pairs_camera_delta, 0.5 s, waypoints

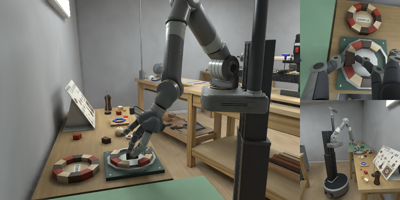R -68 197 912, -53 85 9, -25 -25 94, 27, tips 0 -26 176, 30 117 164, 0 24 178, -30 113 166. Base. Camera 1366, -2 -97 -22

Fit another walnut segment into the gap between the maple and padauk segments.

position x=+10 y=+11 z=-6 rotation rx=+0.1 ry=+0.1 rz=-0.2 grip=-15 thumb thumb_x=+0 thumb_y=+3 thumb_z=-1 index index_x=+0 index_y=+2 index_z=-1 middle middle_x=+0 middle_y=-5 middle_z=-2 ring ring_x=+0 ring_y=+0 ring_z=+0 | base forward=+0 left=+0 turn_left=+0.0
